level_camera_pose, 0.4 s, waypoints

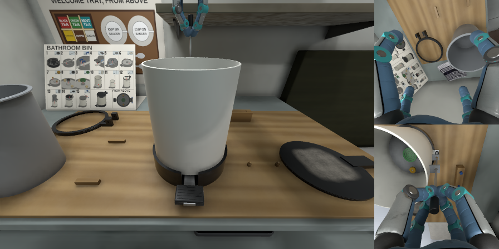R 8 -22 363, 2 100 -1, 72 -1 69, 0, tips 0 -7 122, 5 0 122, 0 5 121, -8 0 122. L -269 -113 258, 0 98 22, 42 20 -89, 116, tips 0 64 123, 65 0 123, 0 -65 123, -65 0 123. Base. Head 0 32. Camera 272, 0 52 85, 100 0 0
R502494341502600499572499569000t500500500i500500500m500500500r500500500 L433472315500598522542520411116t500500500i500500500m500500500r500500500 B500500500 E500500

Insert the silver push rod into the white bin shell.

R502495341503600498572499569000t502521484i473500479m500474479r521492486 L433472314500598521542519411116 B501500500
